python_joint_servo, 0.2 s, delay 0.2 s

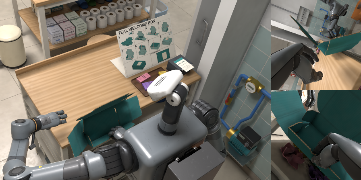R joints -19 27 -53 104 -91 -39 98, 392 -15 -8, 66 6 -75, 72 23 65, 0, tips 17 40 123, 24 55 124, 6 52 124, -13 47 119. L joints 37 85 -68 96 -12 51 33, 517 224 133, 44 -45 -78, 29 89 -35, 33, tips 17 -24 123, 26 -72 125, 6 -75 124, -15 -75 121. Torso joints 745. Base. Camera -357 536 1357, 51 -45 -73, -57 -81 10
right.servo_j([-0.325, 0.467, -0.921, 1.816, -1.596, -0.688, 1.702])
right.gripper.move(0.000)
right.move_thumb(0.017, 0.040, 0.123)
right.move_index(0.024, 0.055, 0.124)
right.move_middle(0.006, 0.052, 0.124)
right.move_ring(-0.013, 0.047, 0.119)
left.servo_j([0.644, 1.477, -1.185, 1.678, -0.203, 0.884, 0.568])
left.gripper.move(0.033)
left.move_thumb(0.017, -0.024, 0.123)
left.move_index(0.026, -0.072, 0.125)
left.move_middle(0.006, -0.075, 0.124)
left.move_ring(-0.015, -0.075, 0.121)
torso.move(0.745)
base.move(0.000, 0.000, 0.000)

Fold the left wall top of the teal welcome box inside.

right.servo_j([-0.323, 0.462, -0.916, 1.814, -1.582, -0.681, 1.688])
right.move_thumb(0.021, 0.075, 0.104)
right.move_index(0.022, 0.033, 0.112)
right.move_middle(0.006, 0.042, 0.118)
right.move_ring(-0.013, 0.046, 0.119)
left.servo_j([0.839, 1.345, -1.277, 1.726, -0.411, 0.780, 0.864])
left.gripper.move(0.035)
left.move_thumb(0.016, -0.021, 0.124)
left.move_index(0.026, -0.072, 0.124)
left.move_middle(0.006, -0.073, 0.124)
left.move_ring(-0.015, -0.074, 0.121)
